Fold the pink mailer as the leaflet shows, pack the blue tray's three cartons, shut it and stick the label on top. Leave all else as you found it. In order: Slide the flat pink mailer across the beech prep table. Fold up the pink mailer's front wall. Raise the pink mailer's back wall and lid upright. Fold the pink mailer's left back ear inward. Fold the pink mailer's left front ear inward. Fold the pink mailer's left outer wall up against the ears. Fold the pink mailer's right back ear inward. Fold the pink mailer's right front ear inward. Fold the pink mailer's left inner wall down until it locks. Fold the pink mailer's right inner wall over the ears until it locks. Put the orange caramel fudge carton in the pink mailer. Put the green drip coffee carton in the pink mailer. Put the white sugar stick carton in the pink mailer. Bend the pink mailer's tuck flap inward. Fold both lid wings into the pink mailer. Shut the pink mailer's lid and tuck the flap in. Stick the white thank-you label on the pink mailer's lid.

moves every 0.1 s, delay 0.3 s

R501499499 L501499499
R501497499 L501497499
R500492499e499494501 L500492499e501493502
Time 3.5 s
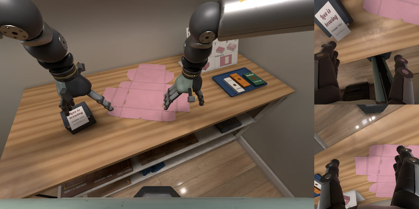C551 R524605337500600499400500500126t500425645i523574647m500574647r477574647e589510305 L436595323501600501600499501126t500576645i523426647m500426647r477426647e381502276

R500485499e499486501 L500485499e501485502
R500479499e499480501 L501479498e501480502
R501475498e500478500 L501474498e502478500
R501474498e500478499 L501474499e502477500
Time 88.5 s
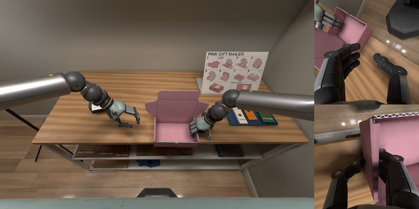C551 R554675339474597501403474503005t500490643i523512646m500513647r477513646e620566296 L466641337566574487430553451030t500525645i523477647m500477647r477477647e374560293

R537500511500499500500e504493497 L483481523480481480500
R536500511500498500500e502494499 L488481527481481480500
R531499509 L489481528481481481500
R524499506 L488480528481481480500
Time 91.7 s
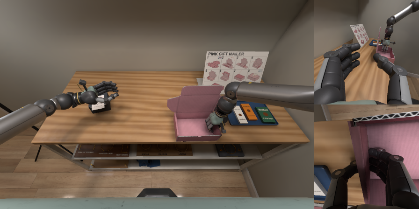C551 R583676348507600501400507498006t500488644i523512646m500512646r477512646e617562300 L444617365595500530530502405030t500525645i523477647m500477647r477477647e364584267

R500490498t500499500i500502500m500501500r500502500
R500481499t500497500i500504500m500503500r500503500
R499471499500500501500t500492500i500507500m500507500r500507500e505483496
R499465498500500502500t500490500i500507500m500508500r500508500
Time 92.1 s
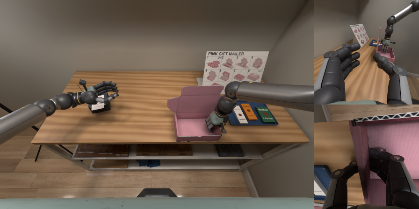C551 R583676347507600500400507498009t500487644i523514646m500513646r477513646e616562300 L444617365595500530530502405030t500525645i523477647m500477647r477477647e364584267

R500465499500500501500t500492501m500507501
R502470499499500499500i500503501r500504501
R509478500500500497500
R514486499i500501500m500501500
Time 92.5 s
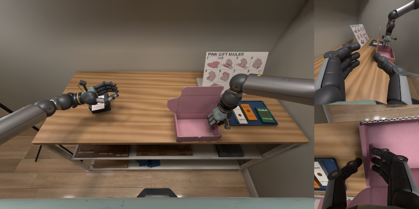C551 R582664347506600501400506498023t500479644i523520646m500520646r477520646e619556298 L444618365595500530530502405030t500525645i523477647m500477647r477477647e364584267

R511493499t500499500
hold
hold
hold
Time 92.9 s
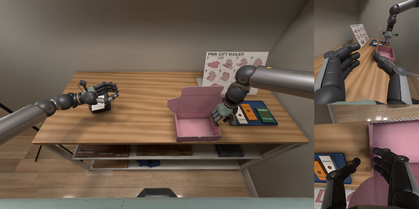C551 R586655347508600501400508497029t500476645i523522647m500523647r477523647e622552295 L444618365595500530530502405030t500525645i523477647m500477647r477477647e364584267

R500506499
R501511499
R502513499
R501512499
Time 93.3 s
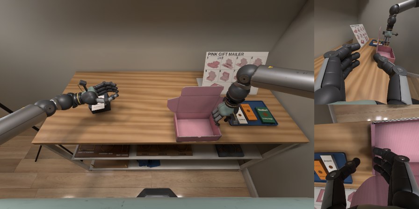C551 R587655348508600501400508497029t500476645i523523646m500523647r477523647e622552295 L444618365595500530530502405030t500525645i523477647m500477647r477477647e364584267

R500510499500500499500
R502512499i500502501
R503513499m500503502
R504514499i500505503m500504503
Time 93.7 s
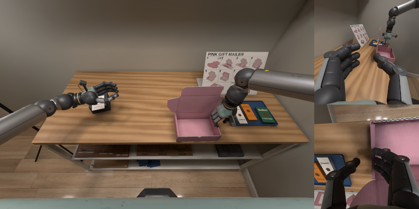C551 R587660348508600501400508497027t500476645i523521645m500521645r477523647e622554296 L444618366595500530530502405030t500525645i523477647m500477647r477477647e364584267

Ri500507504m500506504
R504512499500500499500i500509505m500508504
Ri500511505m500510505
Ri500512505m500511505
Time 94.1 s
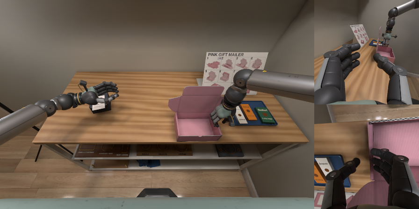C551 R587661349508600500400508497024t500476645i523517644m500517644r477523647e621555298 L444618366595500530530502405030t500525645i523477647m500477647r477477647e365585268

Ri500513505m500512505
R505513498i500514505m500513505
Ri500514506m500513505
R504512498i500515506m500514506
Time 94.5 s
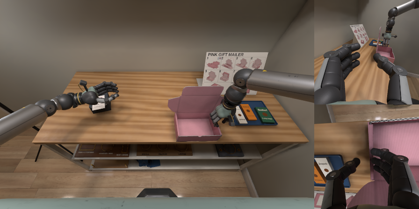C551 R587661349507600500400507497025t500476645i523518644m500518644r477523647e621555298 L444618366595500530530502405030t500525645i523477647m500477647r477477647e365585269

R505510499i500515506m500514506
R505507499i500516505
R505503499i500516506m500496498
R504499499i500516505m500491496
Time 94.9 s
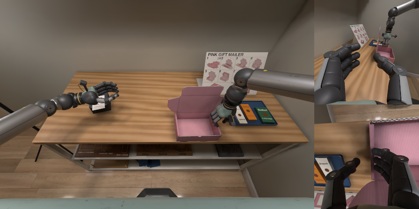C551 R587660349507600499400507497034t500476645i523520645m500527649r477523647e621555298 L444618366595500530530502405030t500525645i523477647m500477647r477477647e365585269

R502496499e500495500
R501490498i500498499e500491500
R500485498i500489496e501492499
R500484498501497500500t500497500i500491496m500501500r500502500
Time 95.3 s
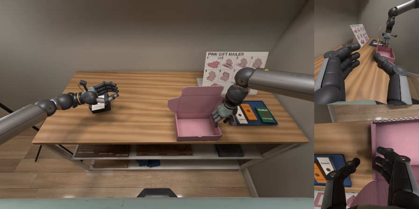C551 R588659348508600499400508497032t500476645i523534651m500526648r477524647e621554296 L444618366595500530530502405030t500525645i523477647m500477647r477477647e364584267

R501488498500491500500t500494500i500499498m500505500r500506500
R503492498499483500500t500491500i500506499m500509500r500509500
R505492497498474501500t500489500i500510500m500511500r500510500
R506491495498469502500t500488500i500511500m500511500r500511500
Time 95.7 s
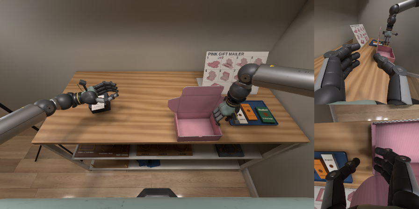C551 R588654348508600501401508494032t500475645i523526647m500524647r477524647e622551295 L444617365595500530530502405030t500525645i523477647m500477647r477477647e364584267

R507490495499467502500t500487500i500511500m500511500r500511500
R507489495499466501500t500487500i500511500m500512500r500512500
R507489495498466501500t500487500i500512500m500512500r500512500e504492494
R506490495498466501500t500488500i500512500m500512500r500512500e503489494
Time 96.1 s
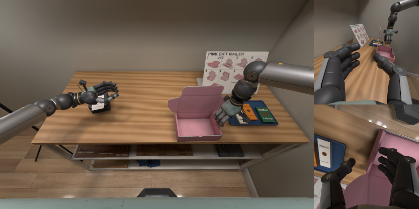C551 R590650346506600501410506456056t500463645i523537647m500536647r477536647e625548292 L444617365595500530530502405030t500525645i523477647m500477647r477477647e364584267

R506490496498466501500t500488500i500512500m500511500r500512500e503492494 Le501500503
R506490495498466501500t500487500i500511500m500511500r500511500e504496494
R506489496498466502500t500487499i500511499m500511499r500511499e503494495
R507491495498468502500t500488499i500511499m500512499r500511499
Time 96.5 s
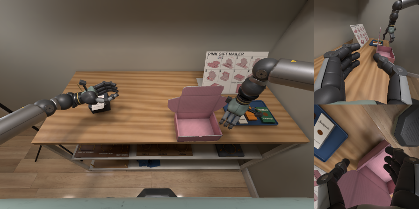C551 R592645345503600502444503418084t500449645i523551647m500551647r477551647e627544288 L444617365595500530530502405030t500525645i523477647m500477647r477477647e364584267

R506492496499474501500t500488500i500512500m500510500r500510500
R503494497499482500500t500488500i500507501m500508501r500511500
R501497498499491500500t500489499i500511498m500511498r500511498
hold
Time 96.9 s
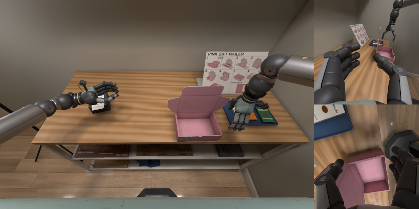C551 R595642344500600500489500401112t500435645i523565647m500565647r477565647e629543284 L444617365595500530530502405030t500525645i523477647m500477647r477477647e364584267

Rt500494498r500504498
Rt500497498
hold
hold
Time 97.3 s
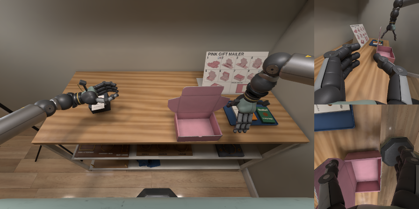C551 R596641343500600499501499400126t500423644i523577645m500576645r477577645e630542284 L444617365595500530530502405030t500525645i523477647m500477647r477477647e364584267

hold
R501499498
hold
hold
hold
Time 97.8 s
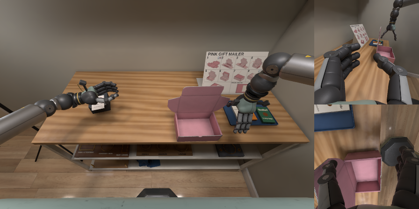C551 R596641343500600499500499400126t500421643i523578645m500577645r477578644e630542284 L444617365595500530530502405030t500525645i523477647m500477647r477477647e364584267

B500495500
B500485500
B499471500
B499458500
B499447499
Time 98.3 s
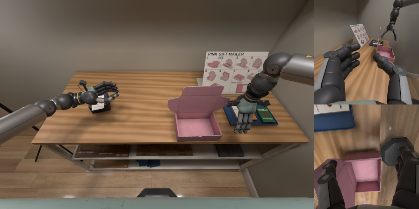C551 R596641343500600499500499400126t500421642i523578645m500577645r477578644e630542283 L444617365595500530530502405030t500525645i523477647m500477647r477477647e365584267

B499441499
B498439499
B499440500
R497498499 B499444500
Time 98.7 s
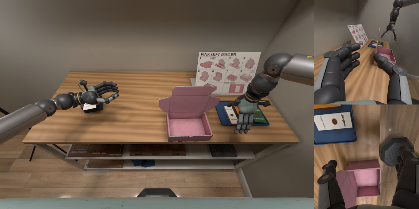C551 R597640343500600499500499400126t500421642i523578645m500577645r477578644e632542283 L445617365596500530530502404030t500525645i523477647m500477647r477477647e366584267

B499451500
B499461499
B500473499
B500487500
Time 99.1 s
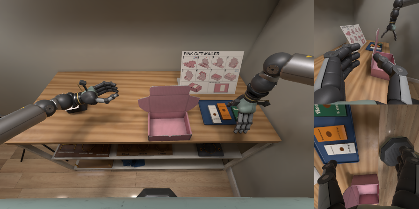C551 R596641343500600499500499400126t500421642i523578645m500577645r477578644e629542284 L444617365595500530530502405030t500525645i523477647m500477647r477477647e363584267

hold
hold
hold
hold
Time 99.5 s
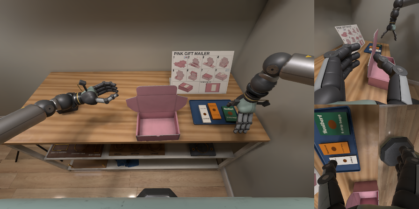C551 R595641343499600499500499400126t500421642i523578645m500577645r477578644e627542284 L443617365595501530530502405030t500525645i523477647m500477647r477477647e362584267

hold
hold
hold
hold
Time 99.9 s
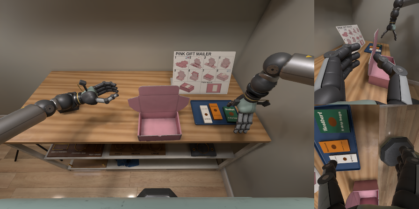C551 R596640343500600499500499400126t500421642i523578645m500577645r477578644e631542284 L444617365595500530530502405030t500525645i523477647m500477647r477477647e365584267

R499502509
R499506521
R499511535
R499515546
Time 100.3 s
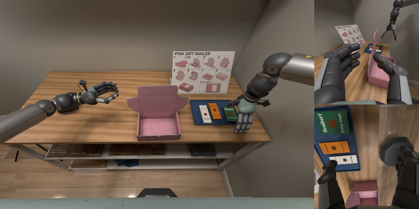C551 R596641343500600499500499400126t500421642i523578645m500577645r477578644e630542283 L444617365595500530530502405030t500525645i523477647m500477647r477477647e364584267

R498517552
R498517551
R498520544
R499525535502499499500
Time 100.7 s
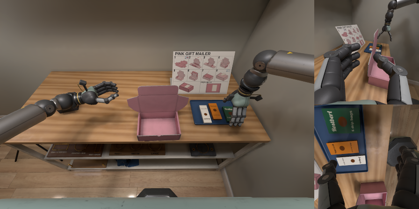C551 R595646357500600499500499400126t500421642i523578645m500578645r477578644e621544295 L444617366595500530530502405030t500525645i523477647m500477647r477477647e364584267

R500526521
R501522507
R502512500
hold
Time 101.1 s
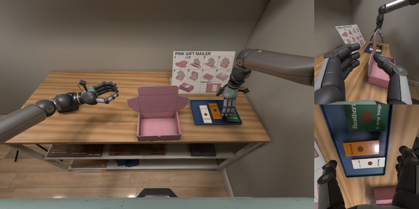C551 R594655376500600499501499400126t500421642i523578645m500578645r477578644e605551309 L444617365595500530530502405030t500525645i523477647m500477647r477477647e364584267

hold
hold
R498511500
R496523500
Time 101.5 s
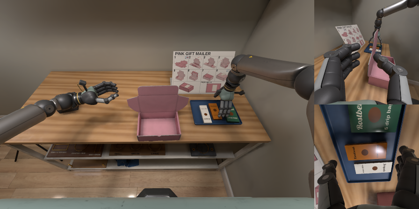C551 R594662379500600500501500400126t500421642i523578645m500578645r477578644e601556312 L444617365595500530530502405030t500525645i523477647m500477647r477477647e364584267

R496530499
R497529500
R499524499
R499515499t500503502i500497502m500498501r500499501
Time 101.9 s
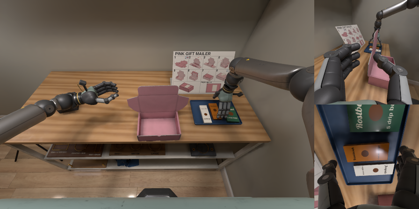C551 R594667379500600500501500400126t500421642i523578645m500578645r477578644e599559313 L444617365595500530530502405030t500525645i523477647m500477647r477477647e364584267

R500507498t500506502i500493502m500495502r500495502
Rt500510502i500490502m500492502r500492502
Rt500511502i500488501m500489502r500489502
Rt500504501i500499501m500493501r500493501
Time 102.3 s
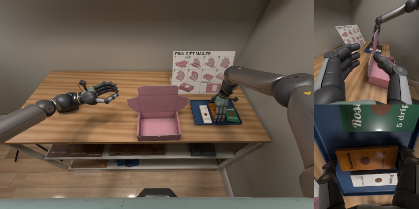C551 R593677379500600500501500400126t500421643i523578645m500577645r477578645e595566314 L444617365595500530530502405030t500525645i523477647m500477647r477477647e364584267

Rt500501502i500499501m500499501r500498501
Rt500505503i500497502m500498502r500498502
Rt500510504i500494502m500496502r500496502
R501499498t500511504i500493502m500494502r500494502
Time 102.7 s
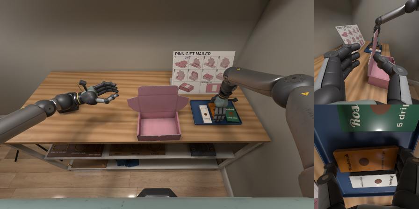C551 R593678379500600499501499400126t500427644i523571646m500571646r477571646e595567314 L444617365595500530530502405030t500525645i523477647m500477647r477477647e364584267

R501494499t500510503
R500486499
R498475498500501500500e505482500
R495467494500503500500e510477498
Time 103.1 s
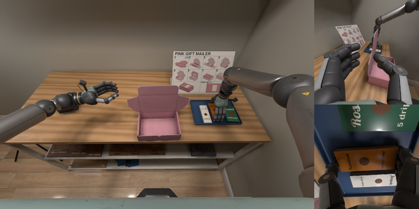C551 R593677379500600500501500400126t500427645i523571647m500572647r477572646e595566314 L444617365595500530530502405030t500525645i523477647m500477647r477477647e364584267

R486461487500510500500e516476493
R475459481500517500500e517476491
R466464476500521500500e515481491 Le502501504
R460470472500524501500e512487492 Le502502503
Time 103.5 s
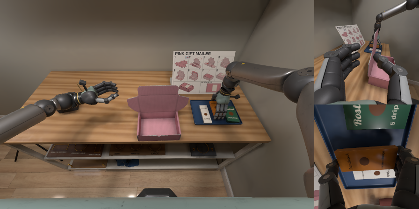C551 R592668379500600500499500400125t500428645i523571647m500571647r477571647e599559313 L444617365595500530530502405030t500525645i523477647m500477647r477477647e364584266

R456482468500525501500
R451490467500525500500
R450497465499524500500e494502505
R448497465499525501500e489497508
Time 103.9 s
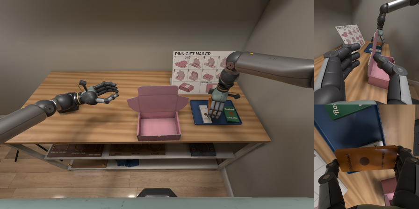C551 R578653369500600500470500405125t500428645i523571647m500571647r477571647e607551308 L444617365596500530530502404030t500525645i523477647m500477647r477477647e364584267

R449497466500525501500e485496510
R448497468500525501500e477493514
R447499477500525501500e468497518
R444501488500525501500e459502521
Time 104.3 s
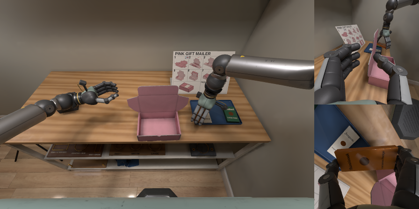C551 R557651355501600500438500422125t500428645i523571647m500571647r477571647e606550308 L444617365595500530530502405030t500525645i523477647m500477647r477477647e364584267

R442502497500525500500e451500522
R440501502500525500500e447501521
R440501503500525501500e445507516
R443502503500524501500e444501512
